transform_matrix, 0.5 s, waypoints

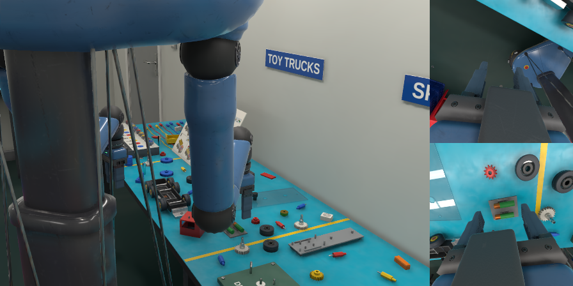R 441 -216 69, 2 -2 -100, -74 -67 0, 73. L 487 215 91, 0 0 -100, -60 -80 0, 52. Base. Camera -741 -431 668, 92 23 -31, 24 -97 1
right matrix: 0.672 -0.740 0.017 0.441 -0.740 -0.672 -0.022 -0.216 0.027 0.002 -1.000 0.069; gripper: 0.073
left matrix: 0.802 -0.598 -0.001 0.487 -0.598 -0.802 0.003 0.215 -0.003 -0.002 -1.000 0.091; gripper: 0.052
base: 0.000 0.000 0.000

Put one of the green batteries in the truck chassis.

right matrix: 0.670 -0.742 0.003 0.435 -0.742 -0.670 0.000 -0.217 0.002 -0.002 -1.000 0.022; gripper: 0.063
left matrix: 0.802 -0.598 -0.001 0.487 -0.598 -0.802 0.002 0.215 -0.002 -0.001 -1.000 0.091
